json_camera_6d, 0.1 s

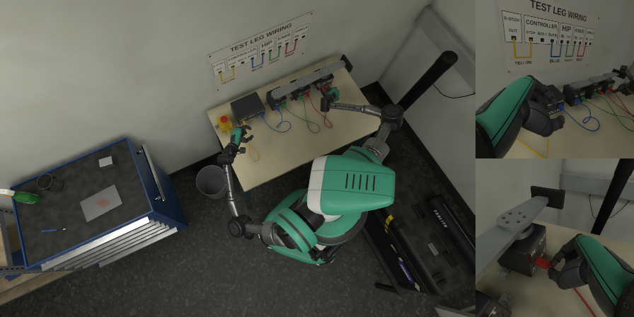R 522 -394 1759, -14 -24 96, 88 -47 1, 0, tips 15 41 123, 16 58 124, 7 45 63, -10 42 56, -22 42 51. L 66 -133 1536, 71 -17 68, 24 97 -1, 13, tips 15 -27 124, 15 -67 125, 6 -43 74, -10 -40 66, -22 -39 60. Base. Camera 1620, -6 -31 -95
{"right": {"position": [0.522, -0.394, 1.759], "rotation": [-0.447, -0.851, -0.276, 0.884, -0.468, 0.010], "gripper": 0.000, "thumb": [0.015, 0.041, 0.123], "index": [0.016, 0.058, 0.124], "middle": [0.007, 0.045, 0.063], "ring": [-0.010, 0.042, 0.056], "little": [-0.022, 0.042, 0.051]}, "left": {"position": [0.066, -0.133, 1.536], "rotation": [0.659, -0.175, -0.731, 0.241, 0.970, -0.015], "gripper": 0.013, "thumb": [0.015, -0.027, 0.124], "index": [0.015, -0.067, 0.125], "middle": [0.006, -0.043, 0.074], "ring": [-0.010, -0.040, 0.066], "little": [-0.022, -0.039, 0.060]}, "base": [0.000, 0.000, 0.000]}

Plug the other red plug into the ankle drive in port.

{"right": {"position": [0.519, -0.404, 1.760], "rotation": [-0.448, -0.850, -0.278, 0.883, -0.469, 0.010], "gripper": 0.000, "thumb": [0.016, 0.052, 0.119], "index": [0.018, 0.047, 0.121], "middle": [0.007, 0.045, 0.063], "ring": [-0.010, 0.043, 0.056], "little": [-0.021, 0.042, 0.051]}, "left": {"position": [0.066, -0.134, 1.536], "rotation": [0.659, -0.175, -0.731, 0.241, 0.970, -0.015], "gripper": 0.013, "thumb": [0.015, -0.027, 0.124], "index": [0.015, -0.066, 0.125], "middle": [0.006, -0.044, 0.074], "ring": [-0.010, -0.040, 0.066], "little": [-0.021, -0.039, 0.060]}, "base": [0.000, 0.000, -0.001]}
